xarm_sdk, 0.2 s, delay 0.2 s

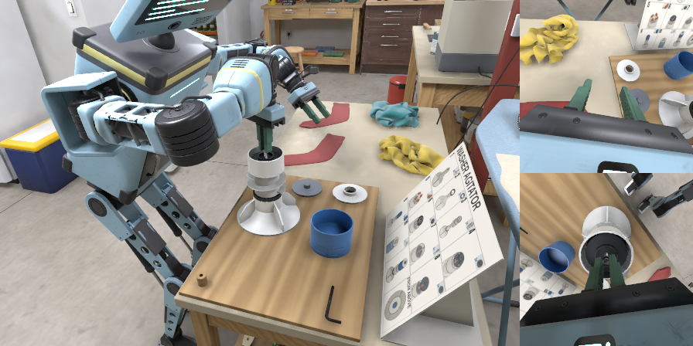R 419 -66 1005, 0 -1 -100, -85 52 -1, 12. L 514 261 966, 70 -26 -67, -35 -94 0, 52. Camera 698 -890 1443, -29 81 -51, 95 31 -5
right.set_servo_cartesian([418.7, -66.0, 1005.2, -179.5, -0.3, -121.3])
right.set_gripper_position(93)
left.set_servo_cartesian([514.4, 260.9, 965.7, -179.7, -47.8, -20.7])
left.set_gripper_position(398)

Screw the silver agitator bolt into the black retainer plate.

right.set_servo_cartesian([418.8, -66.1, 994.9, -179.5, -0.3, -121.3])
right.set_gripper_position(0)
